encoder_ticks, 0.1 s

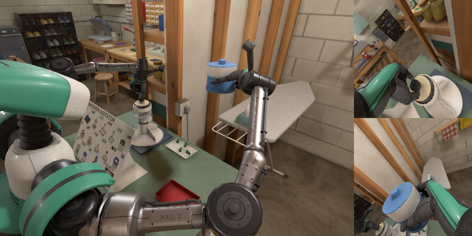R joints 105 54 -69 81 114 -49 56, 624 -153 484, 7 93 -37, 100 -9 -2, 91, tips 15 -10 124, 20 96 126, 4 96 126, -13 93 122, -28 94 107. L joints 128 40 -119 80 79 -98 105, 588 326 269, 0 1 -100, -30 -96 -1, 18, tips 15 -25 124, 14 -71 126, 7 -44 63, -10 -42 56, -22 -42 51. Torso joints 255. Base. Camera -12 -541 738, 61 61 -50, 71 -71 0
3237,2658,1261,2965,3343,1494,2684,91,15,-10,124,20,96,126,4,96,126,-13,93,122,-28,94,107,3506,2503,694,2963,2943,935,3240,18,15,-25,124,14,-71,126,7,-44,63,-10,-42,56,-22,-42,51,255,0,0,2048

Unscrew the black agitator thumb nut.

3239,2658,1261,2965,3343,1494,2685,77,16,24,128,20,76,127,4,83,126,-12,89,123,-28,95,107,3537,2619,703,3085,2894,1085,3007,20,14,-24,124,14,-72,126,7,-44,64,-10,-42,56,-21,-42,51,254,0,0,2048
